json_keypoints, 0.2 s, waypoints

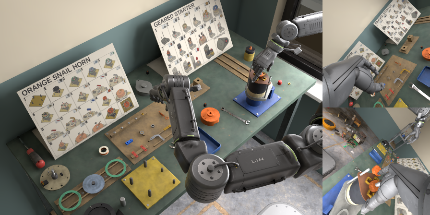R 468 -143 166, 10 -1 -99, -1 100 -1, 60, tips 13 -10 103, 12 88 104, 5 36 61, -8 34 55, -18 32 49. L 533 324 272, 0 0 -100, -97 26 0, 14, tips 13 -21 104, 13 -58 106, 5 -37 62, -8 -34 55, -18 -33 49. Base. Camera -83 862 1164, 51 -43 -74, -66 -76 -1
{"right": {"points": [456.0, -142.1, 285.3, 468.4, -182.8, 166.2, 467.7, -102.6, 165.7], "thumb": [13.0, -10.4, 103.3], "index": [12.3, 88.4, 104.0], "middle": [5.4, 36.4, 61.0], "ring": [-8.3, 33.9, 55.1], "little": [-18.1, 32.1, 49.4]}, "left": {"points": [532.7, 323.6, 391.9, 516.1, 328.4, 271.9, 549.0, 319.5, 271.8], "thumb": [13.0, -20.7, 104.5], "index": [12.9, -57.8, 105.8], "middle": [5.4, -36.8, 61.9], "ring": [-8.1, -34.2, 55.0], "little": [-18.0, -33.2, 49.5]}, "base": [0.0, 0.0, 0.000]}

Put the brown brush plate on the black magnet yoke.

{"right": {"points": [456.7, -142.3, 284.0, 468.7, -183.5, 165.0, 467.9, -102.9, 164.3], "thumb": [13.0, -10.4, 103.5], "index": [12.3, 87.8, 104.0], "middle": [5.4, 37.2, 68.3], "ring": [-8.4, 33.9, 55.1], "little": [-18.1, 33.1, 50.3]}, "left": {"points": [533.2, 323.5, 391.7, 516.5, 328.4, 271.7, 549.6, 319.4, 271.7], "thumb": [13.2, -20.8, 104.7], "index": [12.9, -57.5, 105.8], "middle": [5.4, -36.9, 62.1], "ring": [-8.2, -34.2, 54.6], "little": [-17.7, -33.3, 48.8]}, "base": [-0.1, 0.0, 0.000]}
